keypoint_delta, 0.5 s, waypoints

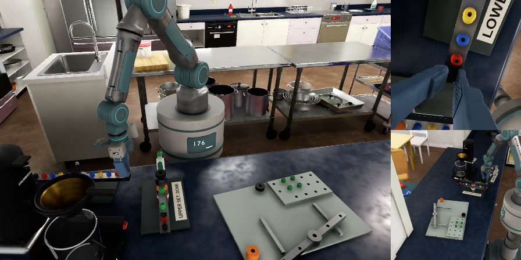R -271 634 759, 1 100 1, -2 -1 100, 15. Base. Camera 720, -1 52 86, 100 1 0

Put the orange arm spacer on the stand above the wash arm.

R502485502498500465497501528 B500500500
